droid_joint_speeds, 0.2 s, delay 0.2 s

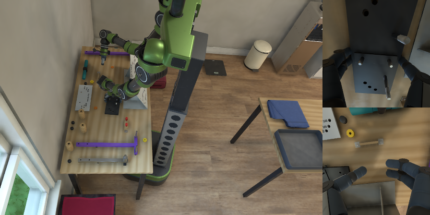R joints 21 16 73 37 -106 59, 535 -322 951, 9 2 -100, 22 -97 0, 37, tips 0 -27 130, 12 26 131, -12 26 131. L joints -38 21 41 29 -89 41, 372 -79 816, 1 -2 -100, -98 -18 -1, 98, tips 0 57 145, 12 -58 147, -12 -58 147. Torso joints 832. Base. Camera -2 1056 2446, 0 -59 -81, -97 -20 15

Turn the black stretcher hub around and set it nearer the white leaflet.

[0.00, 0.00, 0.00, 0.00, 0.00, 0.00, 0.70, 0.000, 0.000, 0.000, 0.000, 0.000, 0.000, 0.000, 0.000, 0.000, 0.00, 0.05, -0.14, 0.00, 0.07, -0.04, 0.34, 0.000, 0.047, 0.010, 0.000, -0.043, 0.006, 0.000, -0.040, 0.005, -0.001, 0.000, 0.000, 0.00]
